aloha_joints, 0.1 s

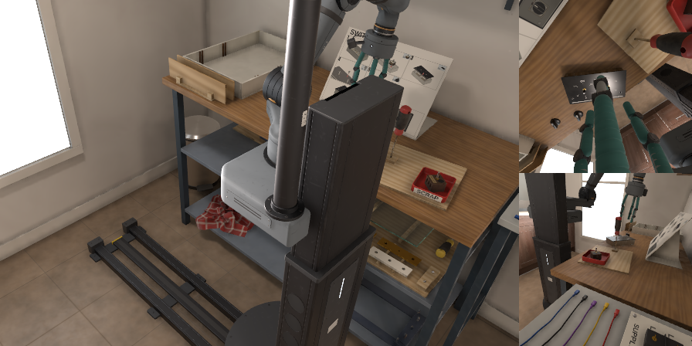R joints 40 58 27 87 -24 88 -36, 142 -446 1055, 4 13 -99, -100 -4 -5, 70. Torso joints 791. Base. Camera -543 791 1745, 54 -59 -60, -72 -70 5
[0.695, 1.010, 0.465, 1.520, -0.423, 1.536, -0.632, 0.55, 0.791, 0.000, 0.000, 0.000]

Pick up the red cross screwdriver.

[0.745, 1.004, 0.373, 1.568, -0.446, 1.512, -0.971, 0.55, 0.791, 0.000, 0.000, 0.000]
